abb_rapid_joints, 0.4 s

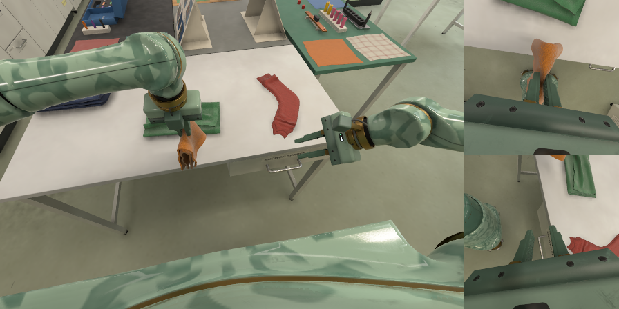R joints 19 85 -38 134 -108 41 -68, 358 -242 1000, 34 58 -74, 91 1 42, 30. L joints 89 23 -88 106 111 -109 114, 444 56 1032, 14 0 -99, -6 -100 -1, 9. Torso joints 388. Base. Head -10 58. Camera 117 -13 1410, 52 -9 -85, -17 -98 0
T_ROB_R: MoveAbsJ [18.8,85.5,-37.9,134.2,-108.4,41.2,-68.0], vmax, fine, tool0;
T_ROB_R: g_MoveTo 29.7;
T_ROB_L: MoveAbsJ [88.7,23.3,-88.3,105.8,111.3,-109.0,114.0], vmax, fine, tool0;
T_ROB_L: g_MoveTo 9.1;
Set_torso [387.8];
Set_base [0.0,0.0,0.0];
Set_head [-10.0,57.9];

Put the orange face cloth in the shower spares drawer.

T_ROB_R: MoveAbsJ [18.9,85.4,-37.9,134.3,-108.7,41.4,-67.7], vmax, fine, tool0;
T_ROB_L: MoveAbsJ [88.7,23.5,-88.3,106.0,111.3,-108.9,113.9], vmax, fine, tool0;
T_ROB_L: g_MoveTo 4.4;
Set_base [-34.6,-68.2,0.0];
